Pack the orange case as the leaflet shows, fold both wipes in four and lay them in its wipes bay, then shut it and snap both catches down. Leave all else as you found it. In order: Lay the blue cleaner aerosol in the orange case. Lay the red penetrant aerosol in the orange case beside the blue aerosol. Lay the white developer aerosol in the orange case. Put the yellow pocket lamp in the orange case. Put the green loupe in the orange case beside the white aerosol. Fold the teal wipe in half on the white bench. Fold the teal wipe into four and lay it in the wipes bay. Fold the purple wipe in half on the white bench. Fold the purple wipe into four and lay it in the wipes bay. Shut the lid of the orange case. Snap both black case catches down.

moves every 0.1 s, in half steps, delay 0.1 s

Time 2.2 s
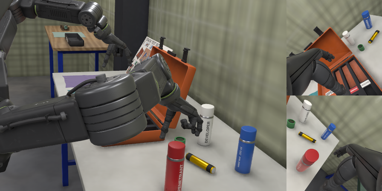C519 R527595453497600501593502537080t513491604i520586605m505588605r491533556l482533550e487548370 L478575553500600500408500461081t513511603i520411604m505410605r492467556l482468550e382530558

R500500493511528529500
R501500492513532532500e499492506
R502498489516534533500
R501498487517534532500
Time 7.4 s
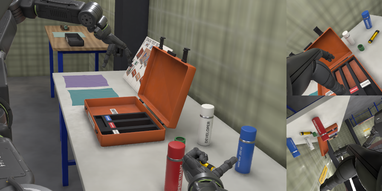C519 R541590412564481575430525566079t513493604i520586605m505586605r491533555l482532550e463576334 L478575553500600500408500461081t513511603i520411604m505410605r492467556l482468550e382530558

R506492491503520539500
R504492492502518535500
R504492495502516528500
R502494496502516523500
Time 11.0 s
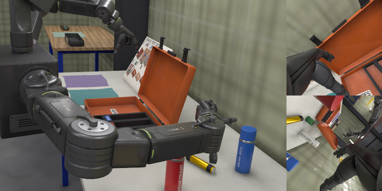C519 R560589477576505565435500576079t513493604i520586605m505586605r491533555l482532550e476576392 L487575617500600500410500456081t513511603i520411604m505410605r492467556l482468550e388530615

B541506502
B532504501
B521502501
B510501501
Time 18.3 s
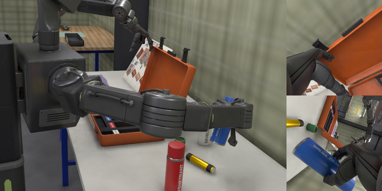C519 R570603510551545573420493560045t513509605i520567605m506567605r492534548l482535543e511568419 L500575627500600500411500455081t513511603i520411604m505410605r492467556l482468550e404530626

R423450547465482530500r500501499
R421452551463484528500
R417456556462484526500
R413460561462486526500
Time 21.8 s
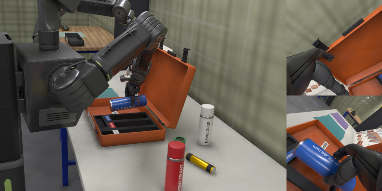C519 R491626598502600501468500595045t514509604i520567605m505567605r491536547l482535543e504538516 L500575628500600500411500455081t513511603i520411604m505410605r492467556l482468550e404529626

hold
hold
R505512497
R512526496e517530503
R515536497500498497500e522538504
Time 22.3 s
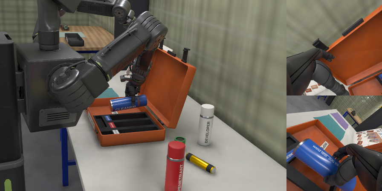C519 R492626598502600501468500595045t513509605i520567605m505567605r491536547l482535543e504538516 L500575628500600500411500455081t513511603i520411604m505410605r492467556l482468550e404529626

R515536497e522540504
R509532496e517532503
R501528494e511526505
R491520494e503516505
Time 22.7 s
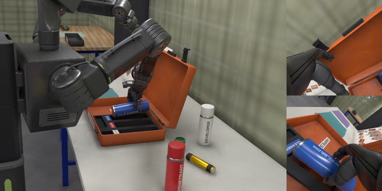C519 R494632597503600501467500595045t513509605i520567605m505567605r491536547l482535543e507544516 L500575628500600500411500455081t513511603i520411604m505410605r492467556l482468550e404530626

R485510493e499508506
R485504493
R488502494
R495508496497500507500
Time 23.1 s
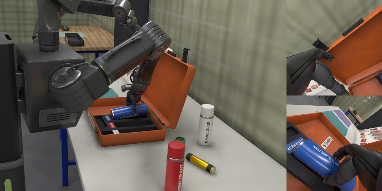C519 R493635597503600501467500595045t513509605i520567605m505567605r491536547l482535543e507545517 L500575628500600500411500455081t513511603i520411604m505410605r492467556l482468550e403530626

R500516497496500512500e535550488
R503522498495500518500
R503524498495500518500
R502518499
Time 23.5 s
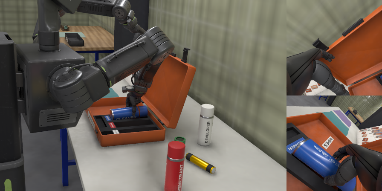C519 R493638597498600499468500595045t512509605i520567605m504567605r491536547l482535543e511551516 L500575628500600500411500455081t513511603i520411604m505410605r492467556l482468550e404530626

R500510497
hold
hold
R498498497
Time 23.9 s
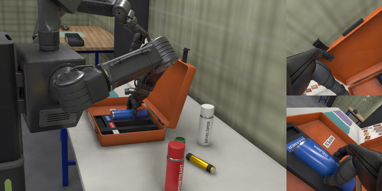C519 R493640597493600498467500595045t512509605i520567605m505567605r491536547l482535543e514556515 L500575628500600500411500455081t513511603i520411604m505410605r492467556l482468550e403530626

hold
Rt501516498i500492499m500492498
Rt500501500i500499500m500499500e507510495
R498496497t500499500i500501500m500501500
Rt500499500i500502500m500502500
R498486497t500499500i500503500m500503500e509508491
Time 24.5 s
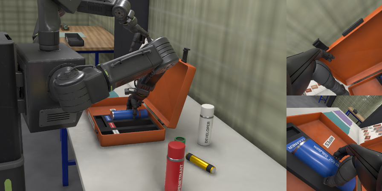C519 R493640597493600498467500595048t512507604i520568605m505568605r491536547l482535543e515557514 L500575628500600500411500455081t513511603i520411604m505410605r492467556l482468550e403530626

R498468497t500498500i500503500m500503500e511502485
R501446494503498500500t500493500i500508500m500508500r500500502l500498502e512486475
R502424489508494501500t501489500i500513500m500512500r500499503l500499502
R504416475516490506500t501487500i500512501m501515500r500499506l501498505
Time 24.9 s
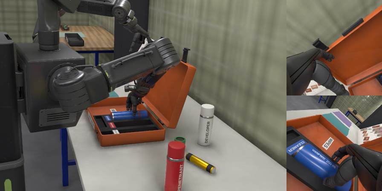C519 R493636597493600498467500594054t512505605i520572606m505572605r491536547l482535543e516556512 L500575628500600500411500455081t513511603i520411604m505410605r492467556l482468550e404530626

R506420457525484514500i500508500m501510500l501499503
R511432436532482521500i500504500
R514444419537482525500r500500502l500500501
R517452403540484526500l500500501
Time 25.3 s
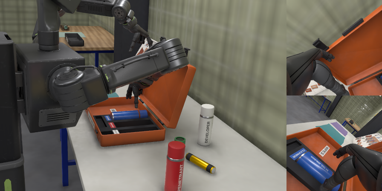C519 R493623592487599509461486591080t513493604i520585606m505586606r491534553l482533547e523556499 L500575628500600500411500455081t513511603i520411604m505410605r492467556l482468550e404530626

R517458385542486525500t500501500
R517464371543490519500r500500501l500500501
R516472359541496513500l500500501e496608310
R516480352538500505500l501500501
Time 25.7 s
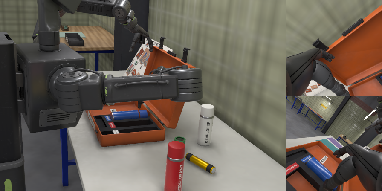C519 R496614572471590533457457580080t513493604i520586605m506586606r491534554l482533549e531574464 L500575628500600500411500455081t513511603i520411604m505410605r492467556l482468550e403530626

R515486350535504498500r500499501l501500501
R512492350532508490500
R510496351529510485500
R508500351525512480500
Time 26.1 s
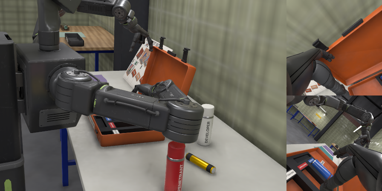C519 R499611551473582550459443571080t513493604i520586605m506586606r491534555l482533550e524583440 L500575627500600500411500455081t513511603i520411604m505410605r492467556l482468550e403530626

R508504351522514472500
R507508353520516466500
R507510356518516463500
R506514362516516460500
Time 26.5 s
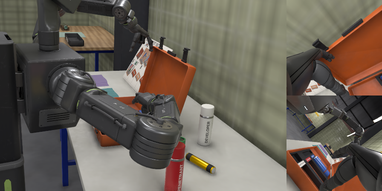C519 R502611526490577564456439566080t513493604i520586605m506586606r491534556l482533550e504583412 L500575627500600500411500455081t513511603i520411604m505410605r492467556l482468550e404530626

R503514368513516456500
R504516377512518455500e353436444
R505516384511516453500
R505516389509516454500
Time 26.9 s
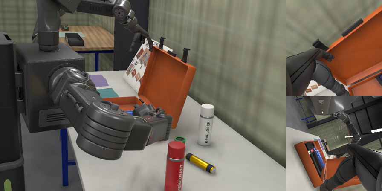C519 R504613504515570570448445566080t513493604i520586605m506586606r491534556l482533550e480569398 L500575627500600500411500455081t513511603i520411604m505410605r492467556l482468550e404530626

R504518394509514454500
R503520400507514454500
R503520403506514452500
R503522407506512452500
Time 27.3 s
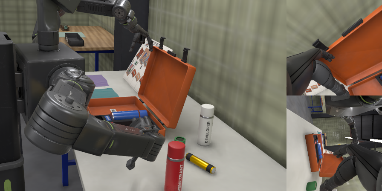C519 R506616486539558572441456568080t513493604i520586605m506586606r491534556l482533550e458565394 L500575627500600500411500455081t513511603i520411604m505410605r492467556l482468550e404530626

R504522412506512452500
R505522416503512452500e423532508
R504522419503512452500e431536509
R505522423503510452500e438540509
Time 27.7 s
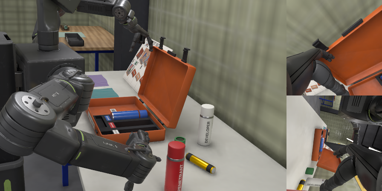C519 R508619471558542570436471571080t513493604i520586605m506586606r491534556l482533550e443567394 L500575627500600500411500455081t513511603i520411604m505410605r492467556l482468550e404530626

R504522429503510452500e451540510
R507522437502508454500e470530506
R508518448503506459500e487518502
R509516460502506464500e500512500
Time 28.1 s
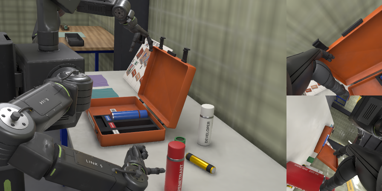C519 R509622459571522567434488574080t513493604i520586605m506586606r491534556l482533550e434574396 L500575627500600500411500455081t513511603i520411604m505410605r492467556l482468550e404530626

R509512474504504471500e509508496
R506508484502502479500
R504504492
hold
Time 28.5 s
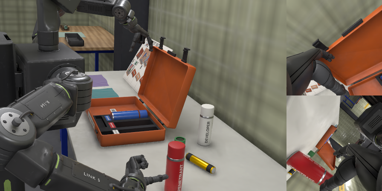C519 R511624453575507566434499575080t513493604i520586605m506586606r491534556l482533550e435576396 L500575627500600500411500455081t513511603i520411604m505410605r492467556l482468550e404530626

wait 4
R497498502
hold
hold
hold
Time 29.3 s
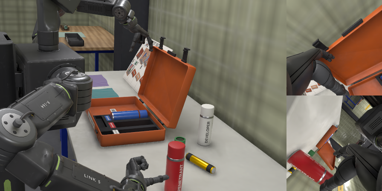C519 R511624453575505565434500576080t513493604i520586605m506586606r491534556l482533550e435576396 L500575627500600500411500455081t513511603i520411604m505410605r492467556l482468550e404530626

R512506514t500504501i500499500m500498500
R527514528i500497500m500496500
R541520542t500504500i500497500
R548520547t499500500m500501500 L500500500
R549514546t500508501i500497501m500497500r500500499
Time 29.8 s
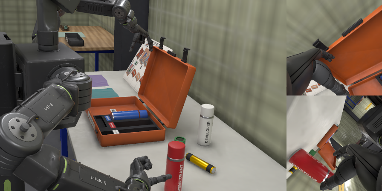C519 R516626458575505566434500575072t513498605i520582606m506582606r491534556l482533550e442580394 L500575627500600500411500455081t513511603i520411604m505410605r492467556l482468550e404530626

R544508542t500501500i500499500m500498500r501500500
R540504536t500507501i500498501m500496500
R532502529t500514501i500493501m500493500r500500498l500500498
R520500518t500497499i500501499m500500499r499500500l500500501
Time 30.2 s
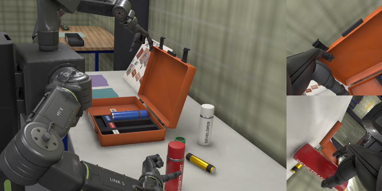C519 R523628465575505566434500575067t513501605i520581606m505580606r492533555l482533550e449582394 L500575627500600500411500455081t513511603i520411604m505410605r492467556l482468550e404530626

Rt500499500i500501500m500499500l500500501
Rt500490499i500504499m500504500r500500501
Rt500495499i500501499
Rt500496499
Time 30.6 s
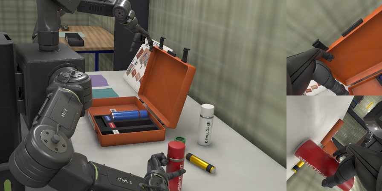C519 R526628467575505565434500575065t513502606i520581606m505579605r491533555l482533550e453583394 L500575627500600500411500455081t513511603i520411604m505410605r492467556l482468550e404530626

hold
R500500503t500503500i500497500m500495500
R502500506t500504500i500494500
R503500508t500504500
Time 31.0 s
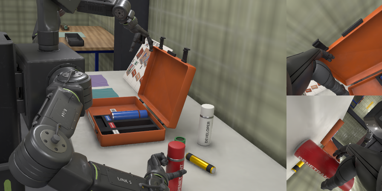C519 R526628467575505565434500576069t513499605i520580605m505580605r492534555l482533550e453583394 L500575627500600500411500455081t513511603i520411604m505410605r492467556l482468550e404530626

Rt500504500i500495500m500495500
Rt500504500i500495500m500495500
Rt500504500i500494500m500495500
R497498500t500504500i500495500m500495500
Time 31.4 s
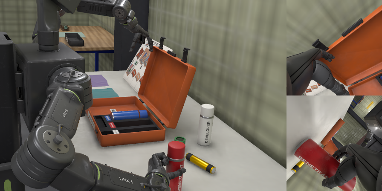C519 R526628468575505565434500575057t513504605i520573605m505573605r492534555l482533550e454583394 L500575627500600500411500455081t513511603i520411604m505410605r492467556l482468550e404530626

Rt500504500i500495500m500495500
Rt500504500i500499500m500495500
Rt500499500m500499500
Rt500511500i500495500m500495499r500500499l500500499
Rt501523497i499489499m500490497r500500498l500500498
Rt502531494i499485498m499485496r500500497l501500498
Ri499485498l501500498
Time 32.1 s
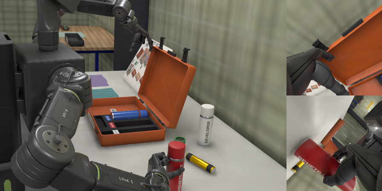C519 R526628468575505565434500575047t513509605i520568605m506568605r492533555l482533549e453583394 L500575627500600500411500455081t513511603i520411604m505410605r492467556l482468550e404530626

Rt502531492i499483497m499483495r500500498l501500498
Rr500500498
Rr500500498l500500498
Rr500500498l500500498
hold
Ri498483497r500500498l500500498
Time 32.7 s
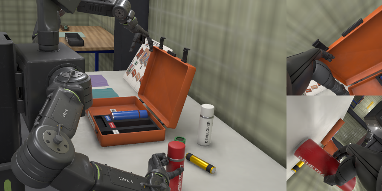C519 R526628468575505565434500575045t513510605i520568605m505568605r492533550l482533546e453583394 L500575627500600500411500455081t513511603i520411604m505410605r492467556l482468550e404530626

R497484500
R497460502501500502500
R493444507501494509500
R484440516501486519500m500484496r500501499l500501499e496470498
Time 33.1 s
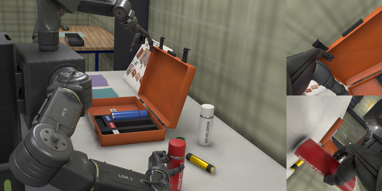C519 R526625468575506566434499575045t513510605i520568605m505567605r492533549l482533544e453582394 L500575627500600500411500455081t513511603i520411604m505410605r492467556l482468550e404530626

R478446525502480528500
R476452532502474535500
R474458536502472538500
R473462538502470538500r500501499l500501499
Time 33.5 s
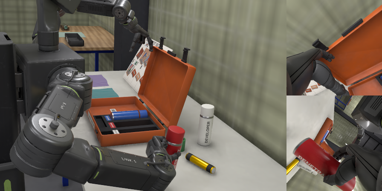C519 R523616472565517574427487567045t513510605i520568605m506567605r492534548l482534543e453577393 L500575627500600500411500455081t513511603i520411604m505410605r492467556l482468550e404530626

R473464541499468537500
R471464545499466537500
R470466548496466537500
R472468551495466535500r499501500
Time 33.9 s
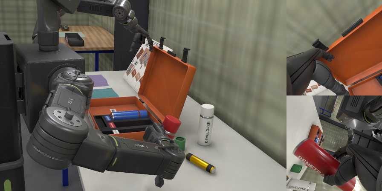C519 R518611480545530584421471553045t513510605i520567605m506567605r492535547l482535542e461573394 L500575627500600500411500455081t513511603i520411604m505410605r492467556l482468550e404530626

R472470554492466535500
R471472557491466533500
R470472562489464532500
R471472567487464531500
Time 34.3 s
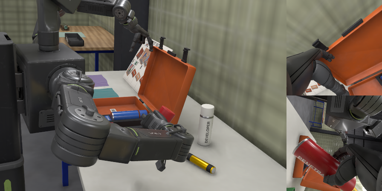C519 R512606490517543589419455537045t513509605i520567605m506567605r491536547l482535542e474572396 L500575627500600500411500455081t513511603i520411604m505410605r492467556l482468550e404530626

R470474572486464529500
R467476579482464527500
R466478587480466527500
R466480597476466524500
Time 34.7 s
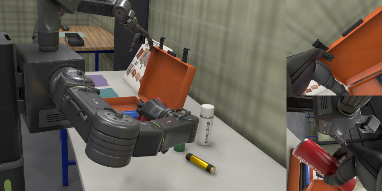C519 R507603502493551586420445526045t513509605i520567605m506567605r491536547l482535542e486575400 L500575627500600500411500455081t513511603i520411604m505410605r492467556l482468550e404530626

R466484609471470521500e622522583
R466488622467474519500
R468496632462482512500
R470504638457490508500
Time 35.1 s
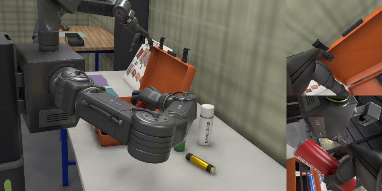C519 R500601523470565570424440523045t513509605i520567605m506567605r491536547l482535542e511579419 L500575627500600500411500455081t513511603i520411604m505410605r492467556l482468550e404530626

R474510638456502504500
R477516631456512499500
R483522619458520495500
R489526606460526491500e542436612
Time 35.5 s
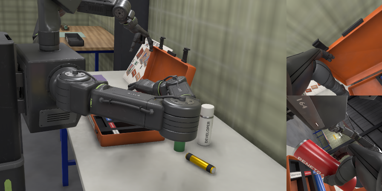C519 R496604542470579553425446538045t513509605i520567605m506567605r491536547l482535542e523578436 L500575627500600500411500455081t513511603i520411604m505410605r492467556l482468550e404530626

R493528595463532489500e528424603
R499530586465536488500e515412602
R501530578468536489500
R503530571469538487500
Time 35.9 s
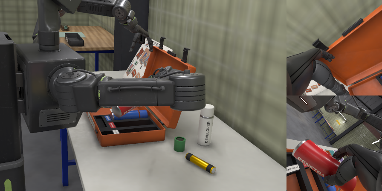C519 R495611560483592536432462563045t513509605i520567605m506567605r491536547l482535542e529563460 L500575628500600500411500455081t513511603i520411604m505410605r492467556l482468550e404530626

R504532565471538486500
R506532561471540486500
R507534556471540486500
R511534551471540486500
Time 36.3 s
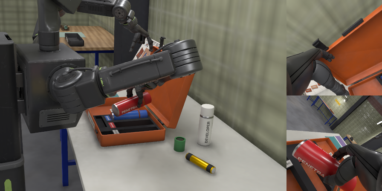C519 R496616569494597523444477580045t513509605i520567605m506567605r491536547l482535542e526550473 L500575628500600500411500455081t513511603i520411604m505410605r492467556l482468550e404530626

R514534544474538487500
R514530537476534490500
R512528528481528494500
R511522519483522500500
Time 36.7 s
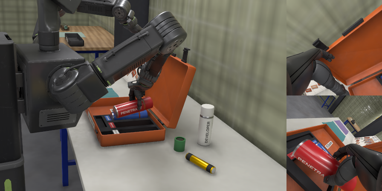C519 R497622577502600508461494592045t513509605i520567605m506567605r491536547l482535542e516535493 L500575628500600500411500455081t513511603i520411604m505410605r492467556l482468550e404530626

R508516511488516501500
R503508505
hold
R500498497500502500500
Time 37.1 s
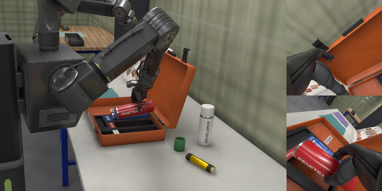C519 R499625579502600501469500595045t513509605i520567605m506567605r491536547l482535542e511533500 L500575628500600500411500455081t513511603i520411604m505410605r492467556l482468550e404530626

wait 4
R499498496
hold
hold
hold
R503512498
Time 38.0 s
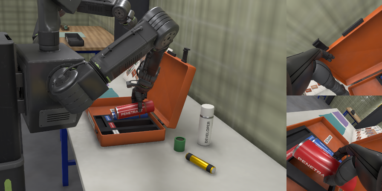C519 R499626579502600501469500595045t513509605i520567605m506567605r491536547l482535542e511533501 L500575628500600500411500455081t513511603i520411604m505410605r492467556l482468550e404530626

R504528499500500503500
R507538500
R504538499
R503534498
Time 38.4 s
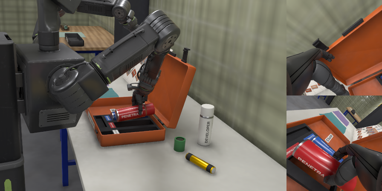C519 R499629579501600500469500595045t513509605i520567605m506567605r491536547l482535542e512536502 L500575628500600500411500455081t513511603i520411604m505410605r492467556l482468550e404530626

R498528497
R492520496500500500500
R487510495
R485504493
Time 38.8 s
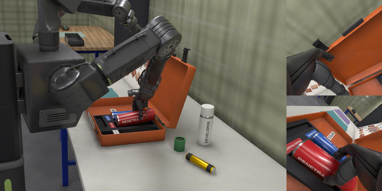C519 R500635579501600500469500595045t513509605i520567605m506567605r491536547l482535542e513540504 L500575628500600500411500455081t513511603i520411604m505410605r492467556l482468550e404530626

R488500494
R495508496497500507500
R500516497496500512500
R503524498495500518500
